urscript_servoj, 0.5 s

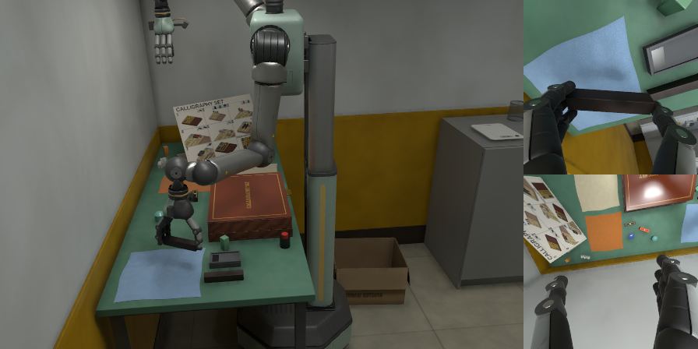R joints 145 21 -119 105 -71 47 79, 475 -102 561, 0 0 -100, 0 100 0, 126, tips 0 -75 145, 23 74 147, 0 74 147, -23 74 147. L joints 4 -3 53 103 -49 -99 -29, 372 506 100, 6 12 -99, -92 39 0, 116, tips 0 66 145, 23 -59 147, 0 -67 146, -23 -60 147. Torso joints 910. Base. Camera 79 1654 858, 2 -91 -42, -100 -1 -4
servoj([2.5238, 0.3656, -2.0810, 1.8301, -1.2381, 0.8152, 1.3712]) # right
rq_move(0) # right
set_thumb([0.000, -0.075, 0.145]) # right
set_index([0.023, 0.074, 0.147]) # right
set_middle([0.000, 0.074, 0.147]) # right
set_ring([-0.023, 0.074, 0.147]) # right
servoj([0.0761, -0.0470, 0.9314, 1.8011, -0.8475, -1.7259, -0.5009]) # left
rq_move(21) # left
set_thumb([0.000, 0.066, 0.145]) # left
set_index([0.023, -0.059, 0.147]) # left
set_middle([0.000, -0.067, 0.146]) # left
set_ring([-0.023, -0.060, 0.147]) # left
set_torso([0.910])
set_base([0.000, 0.000, 0.0000])

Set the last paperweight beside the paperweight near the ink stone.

servoj([0.0450, 0.0092, 1.1179, 1.7681, -0.7375, -1.6962, -0.4718]) # left
rq_move(51) # left
set_thumb([0.000, 0.060, 0.146]) # left
set_middle([0.000, -0.056, 0.148]) # left
set_base([0.000, 0.000, -0.0001])
